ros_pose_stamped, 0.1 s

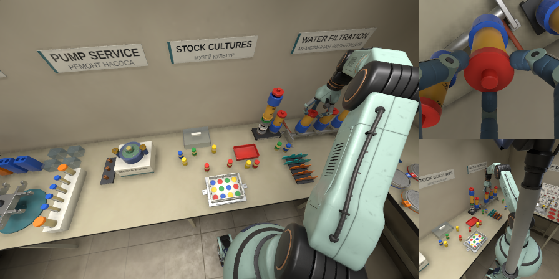R 516 -392 223, 2 1 -100, 92 39 3, 45, tips 0 -30 146, 26 16 147, -27 16 146. Base. Head -9 54. Camera 41 199 770, 58 -9 -81, -15 -99 0
pose: {position: {x: 0.5164, y: -0.3918, z: 0.2232}, orientation: {x: 0.550, y: 0.835, z: 0.012, w: 0.007}}
gripper: {position: 0.0450}
thumb: {thumb_x: 0.0000, thumb_y: -0.0302, thumb_z: 0.1461}
index: {index_x: 0.0261, index_y: 0.0157, index_z: 0.1465}
middle: {middle_x: -0.0266, middle_y: 0.0157, middle_z: 0.1461}
base: {forward: 0.0000, left: 0.0000, turn_left: 0.000}
head: {pan: -0.150, tilt: 0.950}

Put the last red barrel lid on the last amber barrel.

pose: {position: {x: 0.5164, y: -0.3918, z: 0.2231}, orientation: {x: 0.550, y: 0.835, z: 0.012, w: 0.007}}
gripper: {position: 0.0496}
thumb: {thumb_x: 0.0000, thumb_y: -0.0336, thumb_z: 0.1463}
index: {index_x: 0.0292, index_y: 0.0173, index_z: 0.1465}
middle: {middle_x: -0.0295, middle_y: 0.0173, middle_z: 0.1462}
base: {forward: 0.0000, left: -0.0001, turn_left: 0.000}
